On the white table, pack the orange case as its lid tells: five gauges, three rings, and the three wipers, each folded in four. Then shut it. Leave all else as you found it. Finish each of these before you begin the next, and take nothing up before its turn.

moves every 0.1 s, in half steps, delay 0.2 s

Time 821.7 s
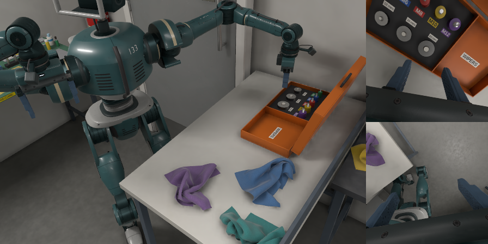C538 R399622426500600500412500452110e330595426 L589683537500600500468500405052e532621586

L467492470499532503500
L466492469500532500500
L466492469500532500500
L465492471500532500500
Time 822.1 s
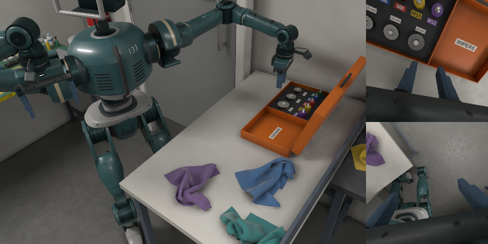C538 R399622425500600500412500452110e330595426 L582682531499600500447500415035e531621586

L467492470500530500500
L467490470500530500500
L466492469498532501500
L467492470499532503500
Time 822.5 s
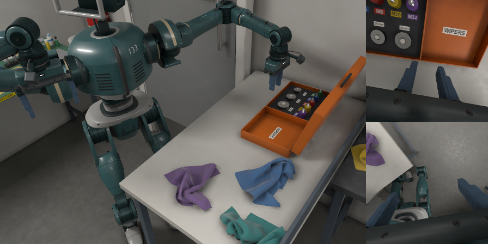C538 R399622426500600500412500452110e330595426 L575680525500600500429500430035e531621586

L467492470501532502500
L466492469500532500500
L466492469500532500500
L467490470500530500500
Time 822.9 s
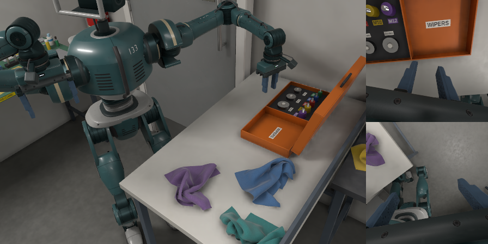C538 R399622425500600500412500452110e330595426 L567678518500600500414500450035e533621585

L465492471500530500500
L465492471500532500500
L467492470501532502500
L467492470499532503500
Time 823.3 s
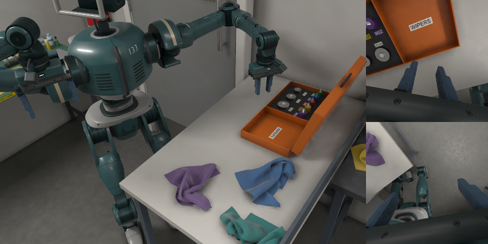C538 R399622425500600500412500452110e330595426 L560676511500600500404500471035e535622582

L467492470498532501500
L467492470500532500500
L466492469500532500500
L466492469500530500500
